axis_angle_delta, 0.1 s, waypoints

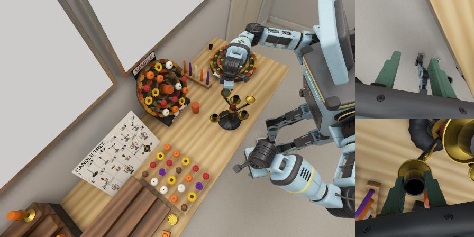R 544 -88 229, 0 0 -100, 18 98 0, 30. L 519 361 270, 0 0 -100, 10 -99 0, 44. Base. Camera 750 533 1113, 8 -46 -88, -99 3 -11

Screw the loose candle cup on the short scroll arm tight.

right position: 0.0 0.0 0.0; rotation: 0.00 0.00 -1.00 39.3; gripper: 0.0
left position: 0.0 0.0 0.1
base: 0.0 0.0 0.0
